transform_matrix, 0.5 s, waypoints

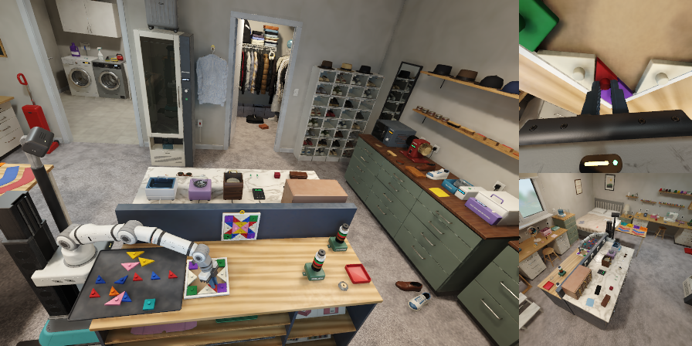R 832 -287 37, 32 -20 -93, 54 84 0, 14. Base. Camera 801 -1061 1255, 20 83 -53, 98 -16 13
matrix: -0.782 0.538 0.315 0.832 0.501 0.843 -0.196 -0.287 -0.371 0.004 -0.929 0.037; gripper: 0.014
base: 0.000 0.000 0.000

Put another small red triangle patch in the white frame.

matrix: -0.782 0.538 0.315 0.832 0.501 0.843 -0.196 -0.287 -0.371 0.004 -0.929 0.041; gripper: 0.027
